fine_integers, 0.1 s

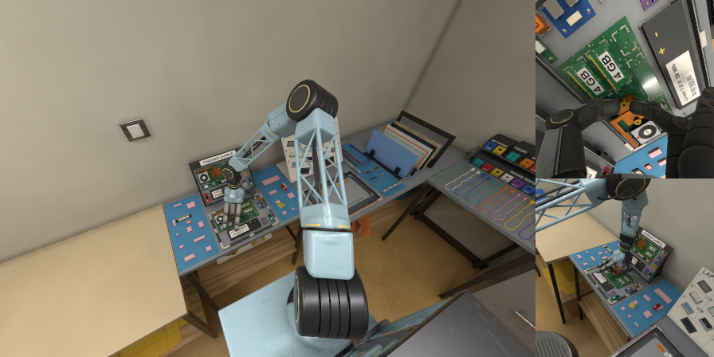R 648 39 24, -12 8 -99, -83 55 14, 13, tips 0 -19 158, 30 123 159, 0 17 160, -30 121 161. Base. Camera 12 168 935, 62 -30 -72, -44 -90 0
64842,3895,2358,14527,-27036,-1919,1264,0,-1907,15772,3034,12287,15872,0,1687,16035,-3034,12065,16061,0,0,0

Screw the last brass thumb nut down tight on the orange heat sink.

64835,3840,2234,20194,-22924,-1418,1233,0,-1868,15785,3034,12446,15697,0,1687,16025,-3034,12601,15630,1,0,-2
